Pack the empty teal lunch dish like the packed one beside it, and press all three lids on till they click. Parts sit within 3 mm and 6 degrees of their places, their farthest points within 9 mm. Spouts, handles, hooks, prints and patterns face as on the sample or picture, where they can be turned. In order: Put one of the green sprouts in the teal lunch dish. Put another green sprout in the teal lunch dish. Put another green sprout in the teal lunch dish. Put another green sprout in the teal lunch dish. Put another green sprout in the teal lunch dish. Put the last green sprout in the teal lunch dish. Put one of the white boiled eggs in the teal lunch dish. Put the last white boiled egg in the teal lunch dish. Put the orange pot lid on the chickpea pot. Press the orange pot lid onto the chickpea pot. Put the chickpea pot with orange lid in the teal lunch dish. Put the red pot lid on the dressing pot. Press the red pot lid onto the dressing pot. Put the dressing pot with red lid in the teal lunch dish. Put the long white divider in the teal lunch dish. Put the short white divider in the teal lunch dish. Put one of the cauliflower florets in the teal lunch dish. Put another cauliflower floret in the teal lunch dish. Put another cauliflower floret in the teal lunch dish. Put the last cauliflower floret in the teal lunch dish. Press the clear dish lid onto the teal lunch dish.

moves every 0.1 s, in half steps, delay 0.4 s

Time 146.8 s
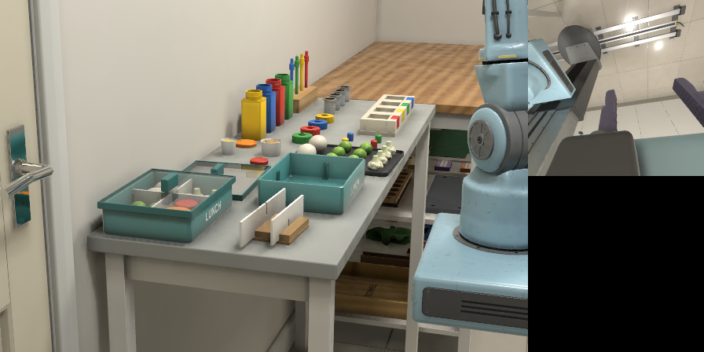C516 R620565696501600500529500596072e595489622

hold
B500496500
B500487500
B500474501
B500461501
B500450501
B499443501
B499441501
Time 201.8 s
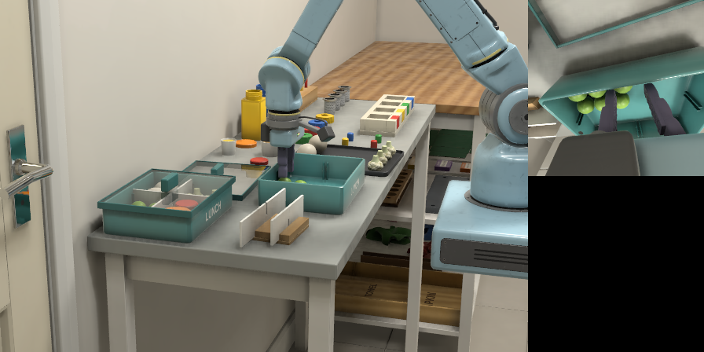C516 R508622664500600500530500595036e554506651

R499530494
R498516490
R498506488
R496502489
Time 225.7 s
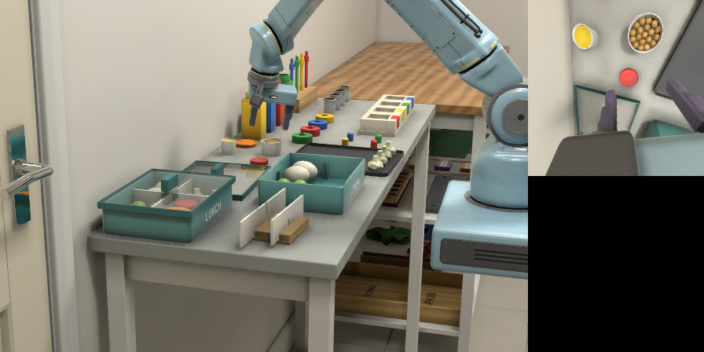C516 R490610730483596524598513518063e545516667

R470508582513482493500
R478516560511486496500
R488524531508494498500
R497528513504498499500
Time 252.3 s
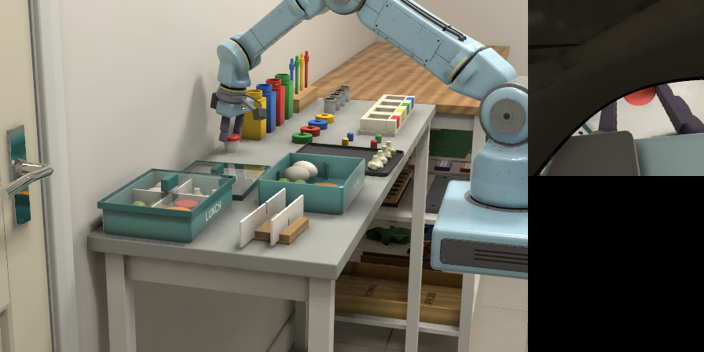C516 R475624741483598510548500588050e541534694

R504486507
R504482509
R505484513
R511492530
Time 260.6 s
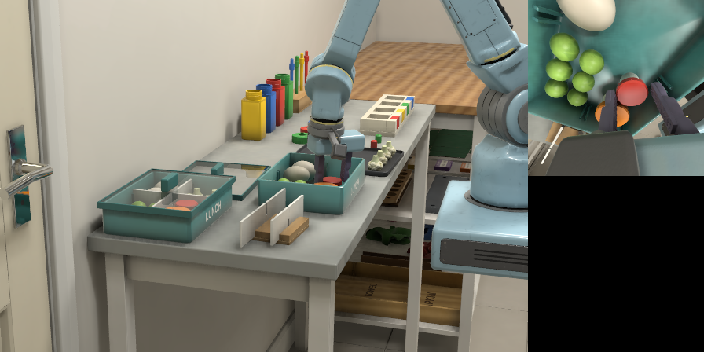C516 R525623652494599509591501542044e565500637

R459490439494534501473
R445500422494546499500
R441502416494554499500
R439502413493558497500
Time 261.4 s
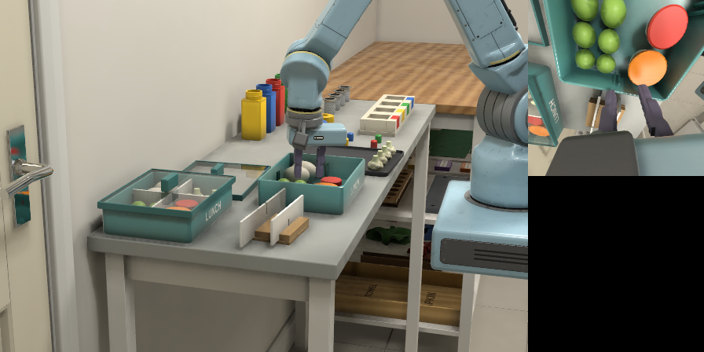C516 R509616630498600505600502496017e564504622

R483506479496514501500
R494502493498504500500
R500500498
hold
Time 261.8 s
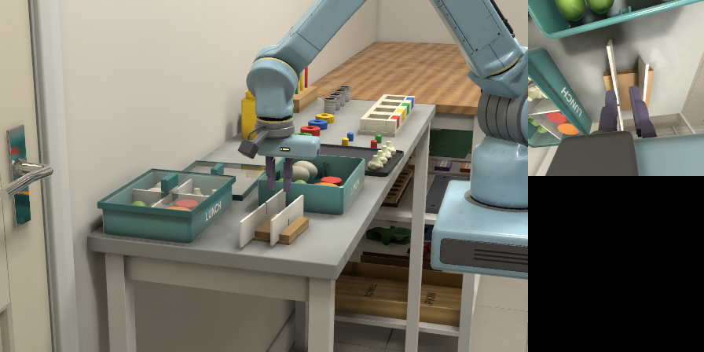C516 R500617616500600501594500466017e560511611

hold
R500488500
R501478504
R503478516500500502500
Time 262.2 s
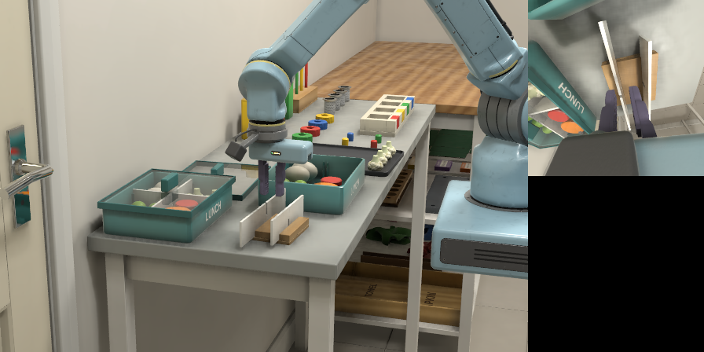C516 R498617615500600500593500463017e559512611

R505486532501500504500
R508492560501498506500
R514496585502496508540
R517500601502496508540
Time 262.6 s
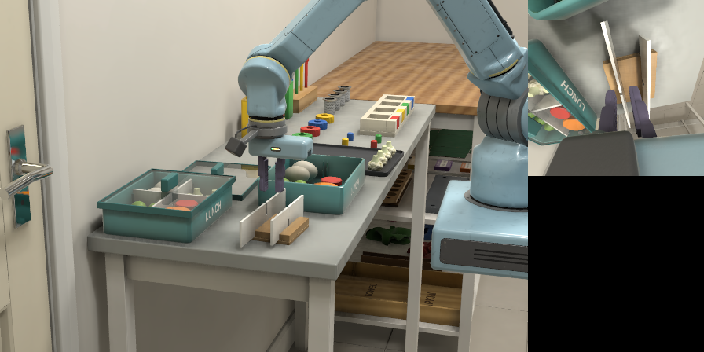C516 R499614615500600500593500463017e561510612

R518500605504496507540
R518500605504496507540
R518498605504496507528
R518498607503496505500
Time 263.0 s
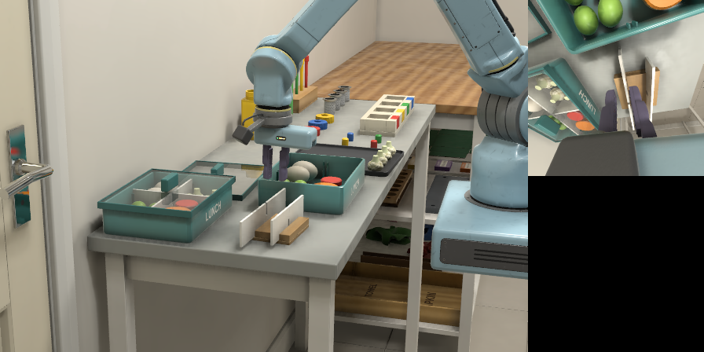C516 R502613633494600501593506465027e562505621

R518500603503496505500
R516500595502498508500
R513500581502498508500
R509500553503498505500
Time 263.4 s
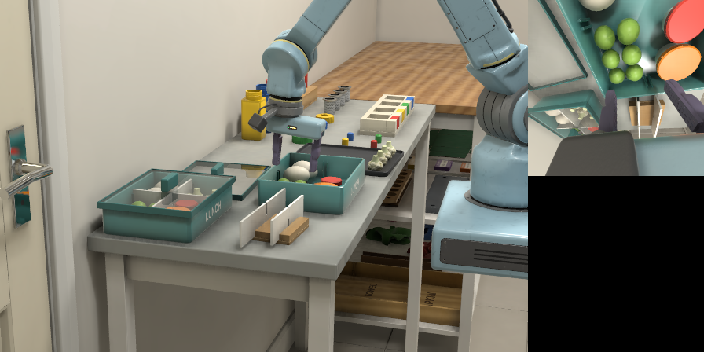C516 R506613656489599503594511468068e563502634

R504500528503498504500
hold
R500500502
hold
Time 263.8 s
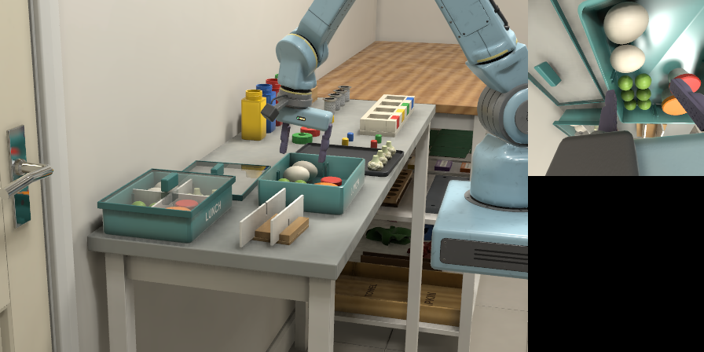C516 R509613673484599504594517470068e563500645

R500500500
R500502500
R500510500
R500520500
R500534500500502500500
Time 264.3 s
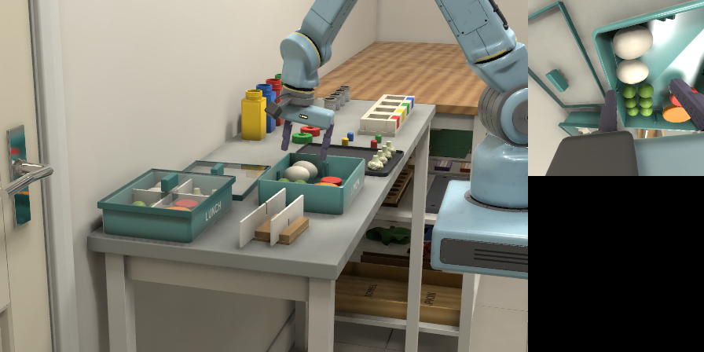C516 R509613675483598505594517471068e563500646

R502540502
R500534502
R496522501
hold
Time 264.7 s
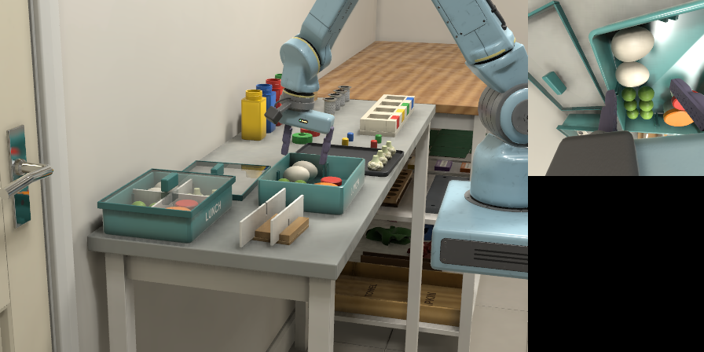C516 R509617675483598505594517470068e560502647

R500502500
hold
R502500500
R504498499
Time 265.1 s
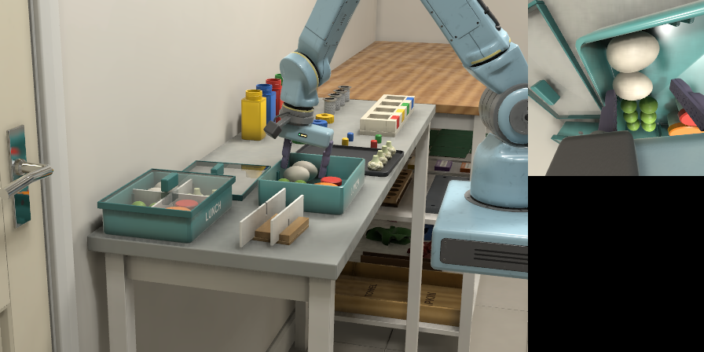C516 R509623675484599505594517470068e556505649

R508496498
R508496498
R505498497
R504498497
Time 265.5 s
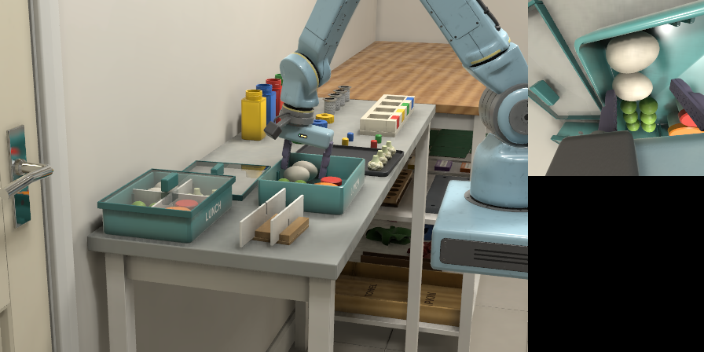C516 R509622675483598505594517470068e557504649

R504496499
R502494500
R500492500
hold
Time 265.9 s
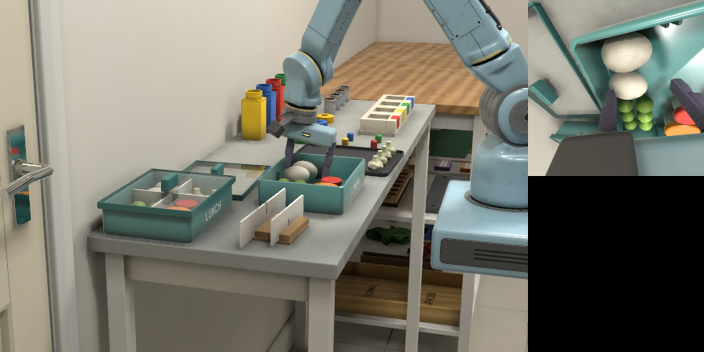C516 R511622674483598505594517470068e558503649

hold
R500498500
hold
R498500500
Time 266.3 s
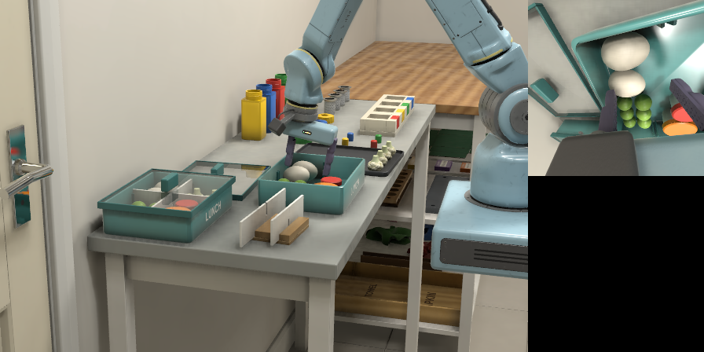C516 R511620674483598505594517470068e559503648

R494502501
R490504502
R493506504
R495510503
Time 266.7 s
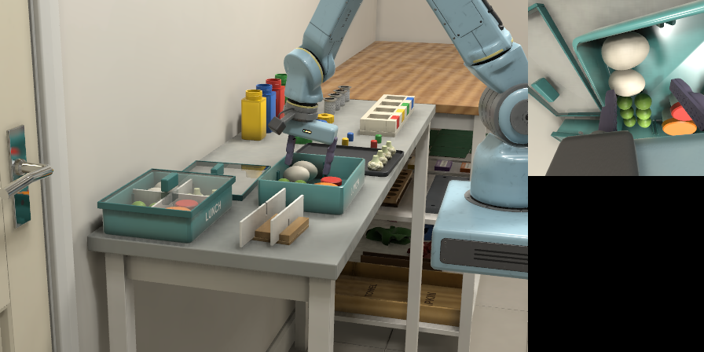C516 R510620674483598505594517470068e559503648

R496510501
R498508500
R500504500
hold
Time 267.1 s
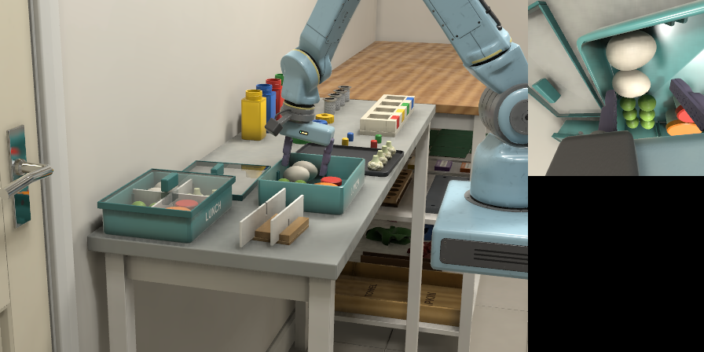C516 R509622675483598505594517470068e557504649

hold
R500500500500500500479
hold
hold
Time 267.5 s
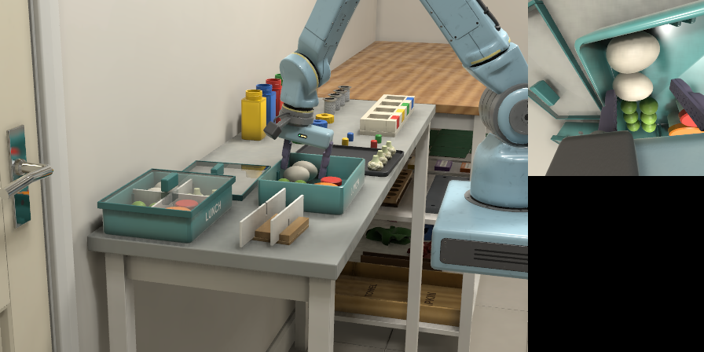C516 R509623675483598505594517470068e556504649

hold
hold
hold
hold
R500502500
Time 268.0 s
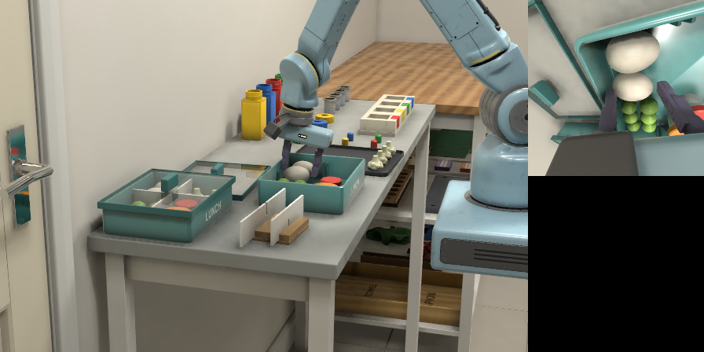C516 R509623675483598505594517470047e556505649

hold
R500504500
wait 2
R500502500500500502500
R502502500501500506500
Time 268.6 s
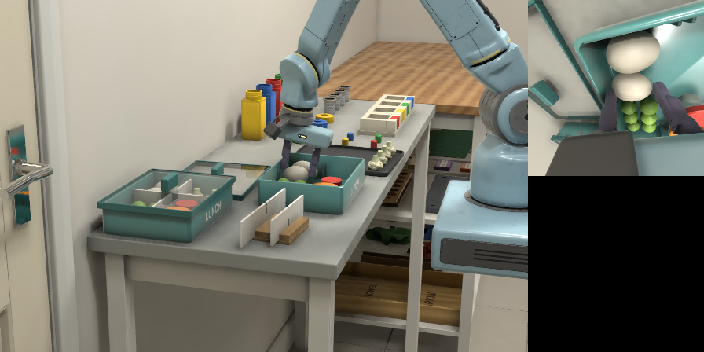C516 R509623675483598505594517470047e556505649

R504502499504500511500
R506500499505500515500
R508500498506500517500
R508498498506500519500
R508500498506500517500
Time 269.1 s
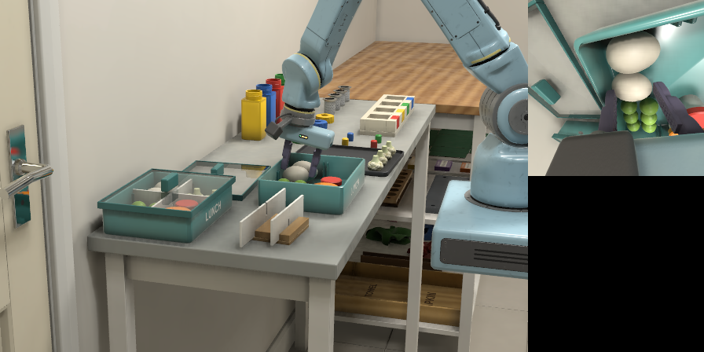C516 R509623675477597507593524471047e558504651

R506498499505500513500
R504498499502500510500
R502498498501500506500
hold
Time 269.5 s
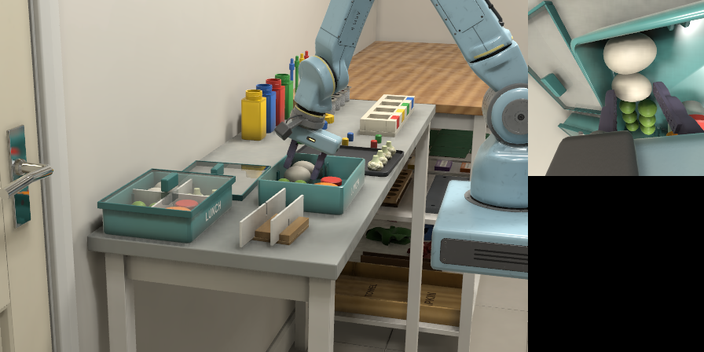C516 R510622674466593511589536472047e562501661

hold
hold
hold
hold
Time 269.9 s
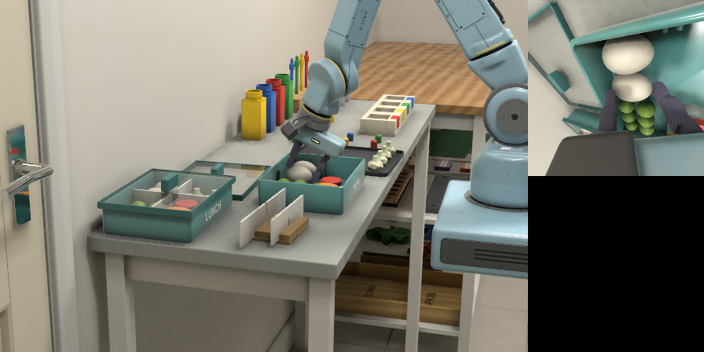C516 R511622674461591512587541472047e564501665

R502500500
R504500499
R506498499
hold
R504498499
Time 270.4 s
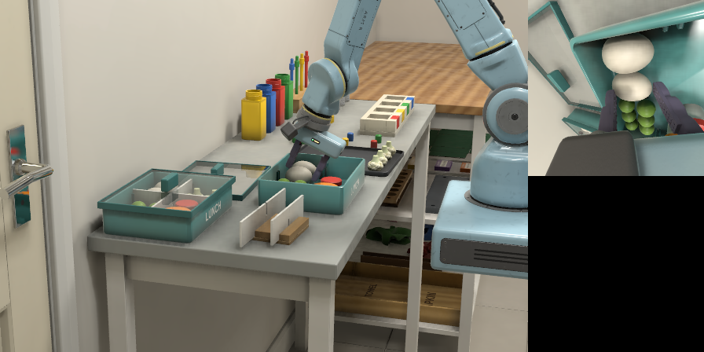C516 R511622674461591512587540472047e564501665

R504500499
R504498499
hold
hold
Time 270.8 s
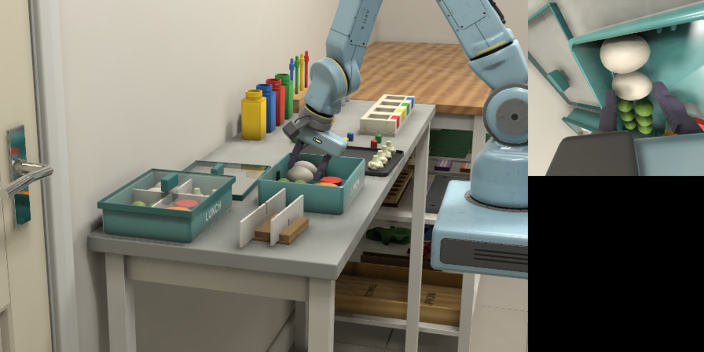C516 R512622674461591512587540472047e565500665

hold
R498502500
R496502501
R494502501
hold
R498500500
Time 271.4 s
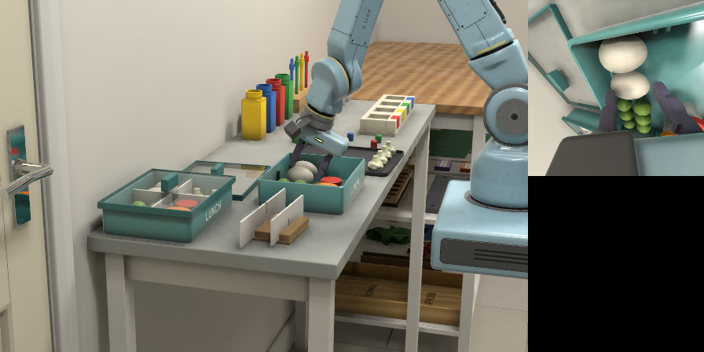C516 R512621674461591512587540472047e565500665

R498500500
R498500500
R498500500
hold
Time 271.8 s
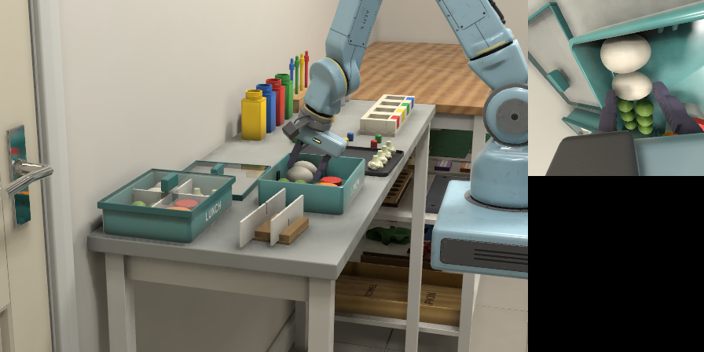C516 R512622674461591512587540472047e565500665

hold
hold
R500500502500500500509
hold
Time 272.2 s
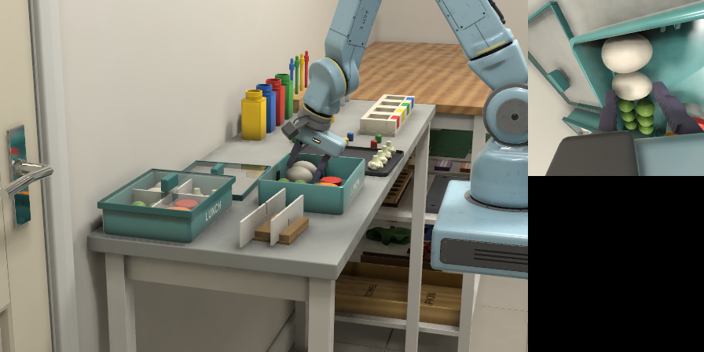C516 R511622674461591512587540472047e564501665

R500500500
hold
R500496500
R500488500
R500472498
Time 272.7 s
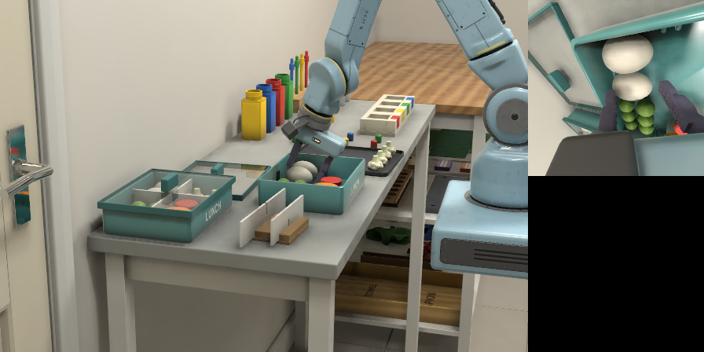C516 R511622674461591512587540472056e564501665

R497456496
R498450490
R495464478497500496500
R493482467496500493500e503496438
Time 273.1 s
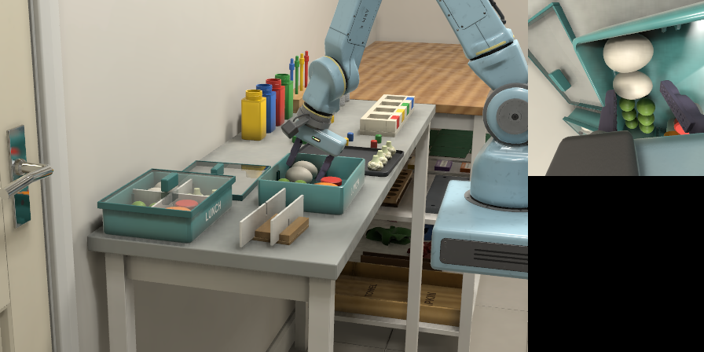C516 R511620674462592512587540472056e567499662

R490490461498502490461e499502445
R489492447498502488500e496506442
R485498428495502487500e491510437
R479502412495504485500e488514435
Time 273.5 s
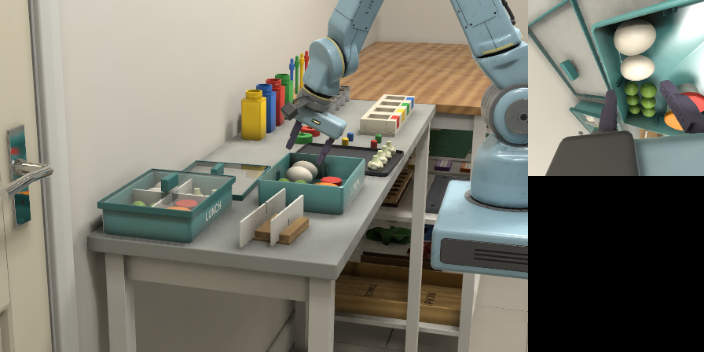C516 R510611670464593510588538472056e571496649

R477502403494504483500e487520429
R478502394492504481500e487522429
R476502388492504481500e484526432
R477502392494504481500
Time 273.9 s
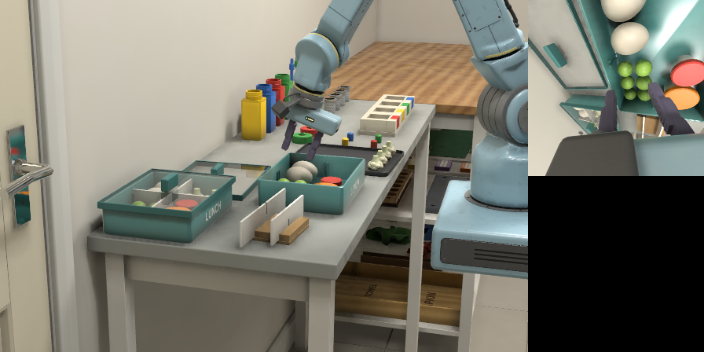C516 R507610655473596508591528469021e570497635

R478502396494502481500
R480504406492502483500
R485510428493502485500
R491518455496502489500
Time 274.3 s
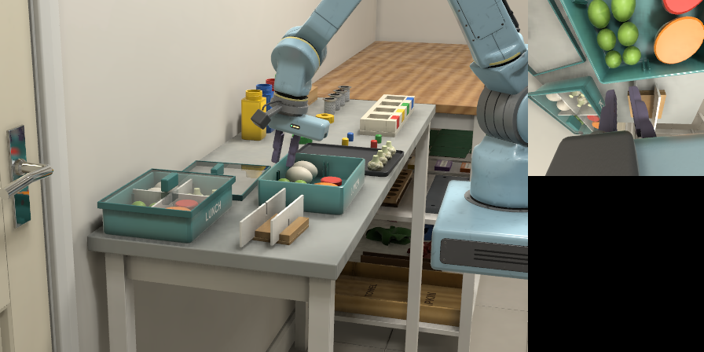C516 R502610631488599504593513465017e567503620

R496526480
R499528496500500498500
R500522500
R500516502
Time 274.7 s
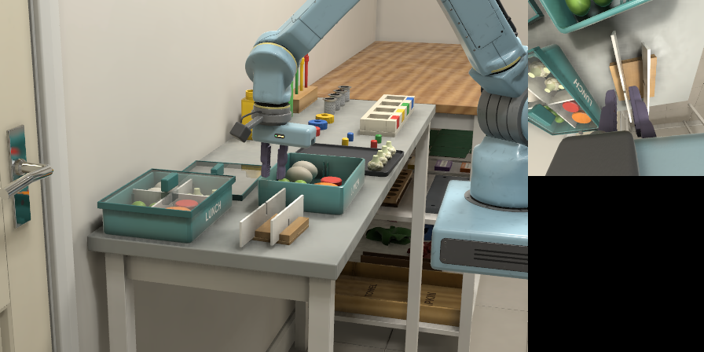C516 R498612615499600500593501463017e562509613

hold
hold
hold
hold
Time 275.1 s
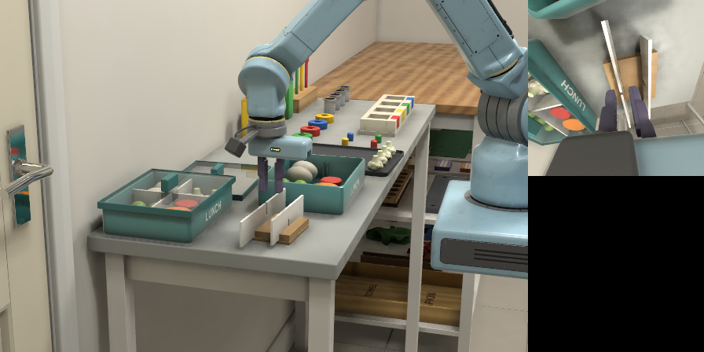C516 R498617615500600500593500463017e559511612

R500510498
R500520498
R500528500
R502530500
R504520497
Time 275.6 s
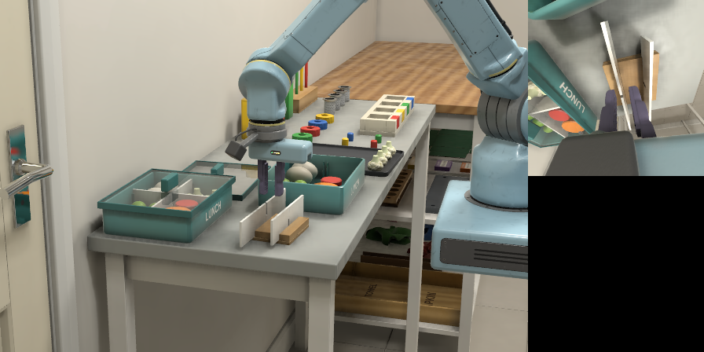C516 R498617615500600500593500463017e559512612

R504506497
R504500499
hold
hold
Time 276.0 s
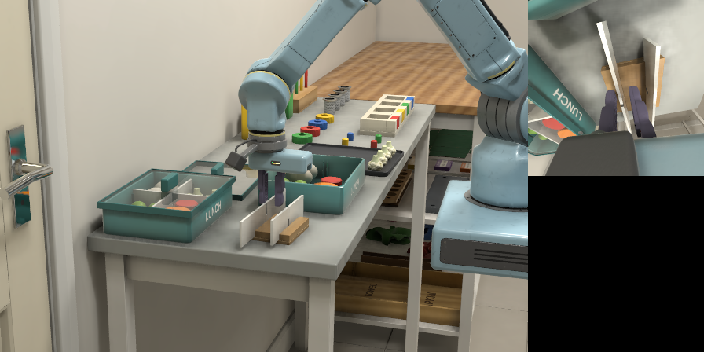C516 R499623615500600500593500463017e556514611

R500500500500500498483
hold
hold
hold
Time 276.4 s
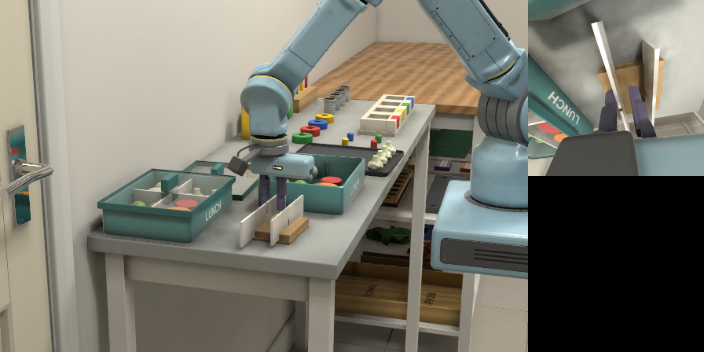C516 R499624614500600500593500463017e556514611

hold
hold
hold
hold
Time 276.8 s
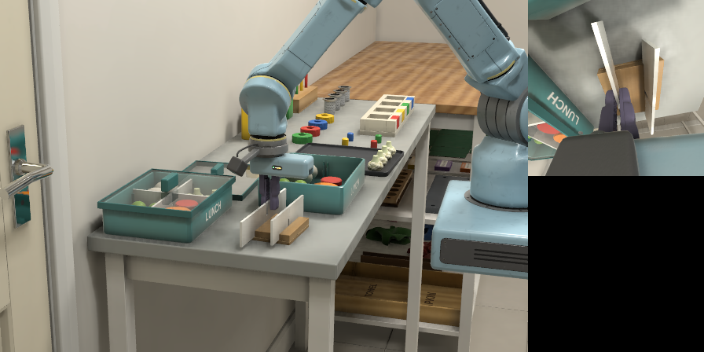C516 R499624614501600500593499463003e556515611

R500488500
R500472500
R500446502
R503430505
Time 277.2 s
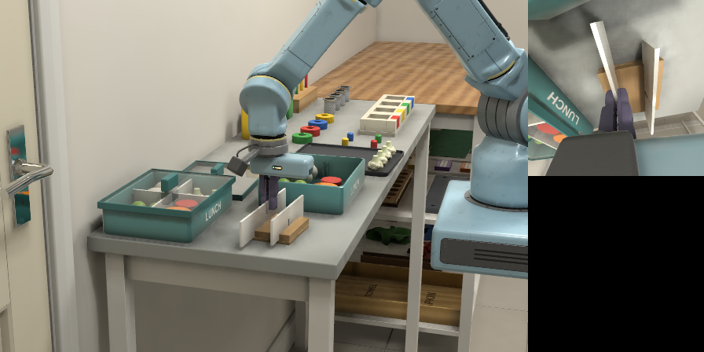C516 R499624614501600500593499463002e556515611

R511438522498500500500
R520462545498498500500
R532482573498496500500
R542494593498496502500
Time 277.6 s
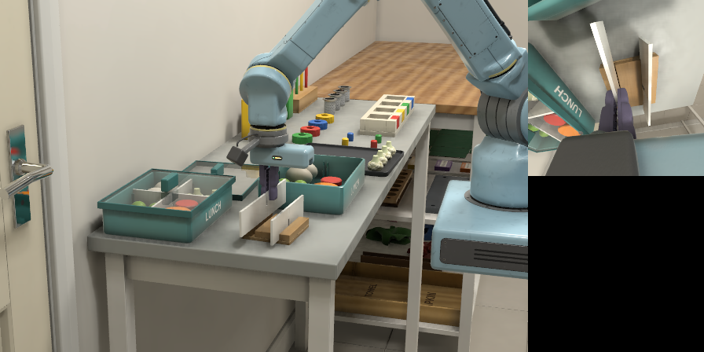C516 R499613615500600500593500463002e561509613

R547500605498496502500
R547500607498496500500
R547500609500496500500
R547500607500496500500
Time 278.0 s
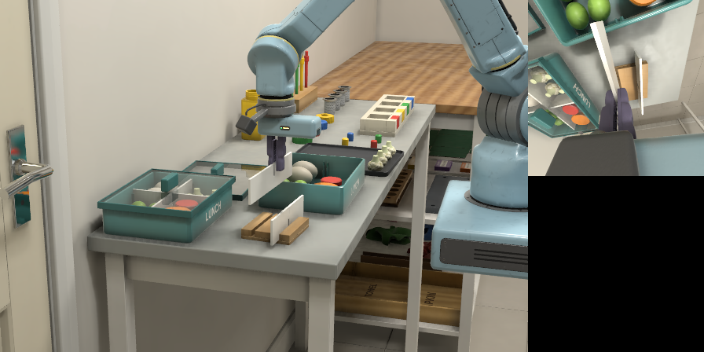C516 R505608627500600498594500465002e567502623

R545500597498496500500
R539502586498496500500
R527502560
R512500528
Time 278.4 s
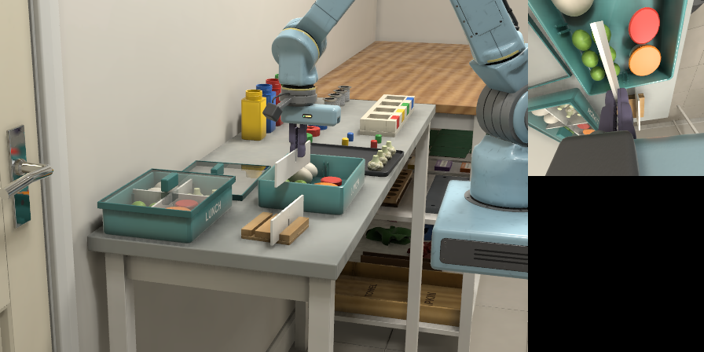C516 R515608650499600497595500468002e570497636

R504500509
hold
R500500500
hold
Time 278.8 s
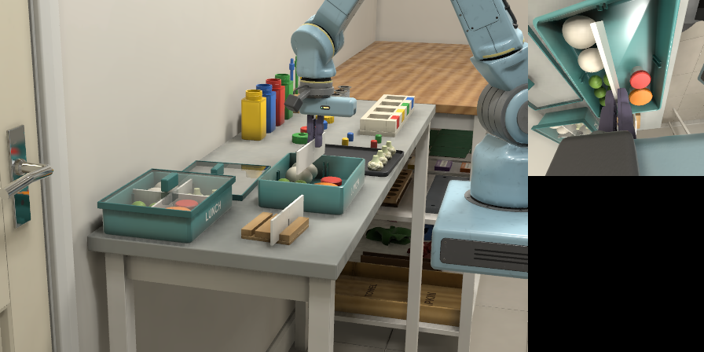C516 R523608666498600496595500470002e571496643

hold
hold
R500502500
R500504500498498500500
R500508498
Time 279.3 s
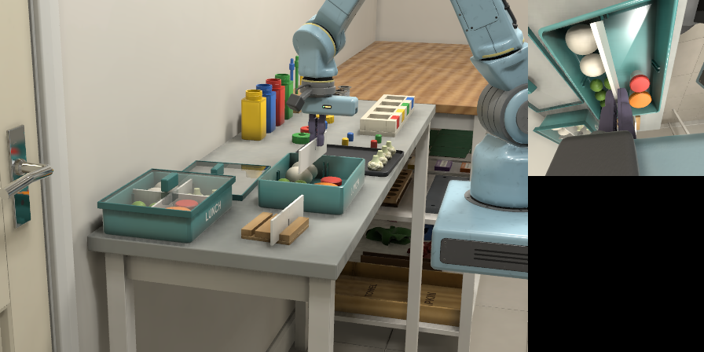C516 R523608667499600496595500470002e571496643

R500510498
R500510500
R501508504
R503504505
R503504505504500497500
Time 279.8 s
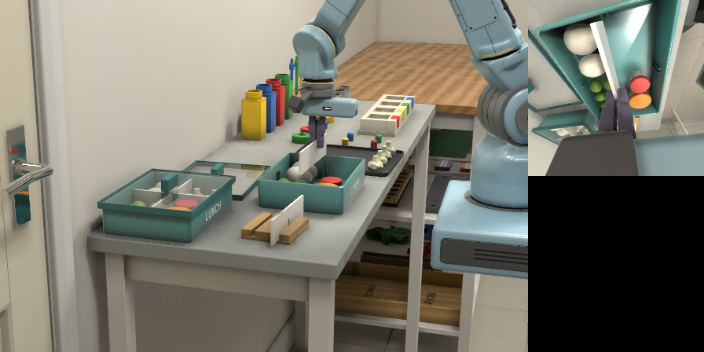C516 R523610666499600495596500471002e570496644

R500504502507500496500
R498506498508500498500
R500506498
R500508500
